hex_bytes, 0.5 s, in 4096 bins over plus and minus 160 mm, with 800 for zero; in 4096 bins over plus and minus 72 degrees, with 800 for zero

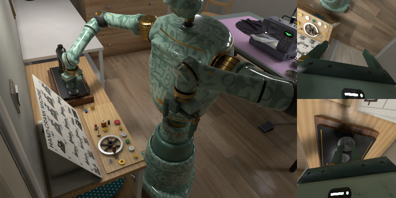R -385 842 1089, -8 100 4, -59 -1 -81, 26. L 140 558 558, 0 100 0, 64 0 -77, 110. Base. Camera 940, 4 63 77, 100 -7 0

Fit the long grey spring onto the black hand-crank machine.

B1B83171E7F881F5FFC3B800800800800800800000800800800
